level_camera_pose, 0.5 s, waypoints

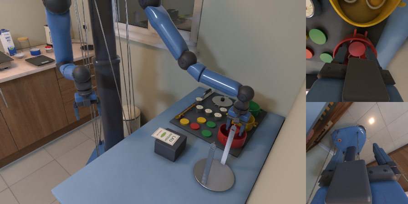R -305 597 815, 0 100 0, -93 0 -37, 94. L 439 660 798, 5 100 7, 76 0 -65, 57. Base. Camera 716, 1 53 85, 100 -3 0
R424649454500600500407500463094 L610665449505600507576500435057 B500500500

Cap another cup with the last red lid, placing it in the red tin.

L607656450506600507576500434057
